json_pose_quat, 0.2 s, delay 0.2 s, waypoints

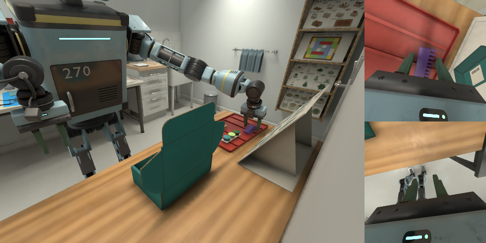R 312 -209 158, -1 0 -100, 1 -100 0, 38. L 570 574 25, 2 21 -98, 100 7 4, 54. Base. Camera 854 -231 442, -63 63 -45, 71 71 1
{"right": {"position": [0.312, -0.209, 0.158], "rotation": [0.000, 1.000, 0.003, -0.004], "gripper": 0.038}, "left": {"position": [0.570, 0.574, 0.025], "rotation": [0.065, -0.675, -0.730, -0.086], "gripper": 0.054}, "base": [0.000, 0.000, 0.000]}

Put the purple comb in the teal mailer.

{"right": {"position": [0.312, -0.208, 0.157], "rotation": [-0.007, 1.000, 0.003, -0.001]}, "left": {"rotation": [0.065, -0.674, -0.731, -0.086], "gripper": 0.033}}
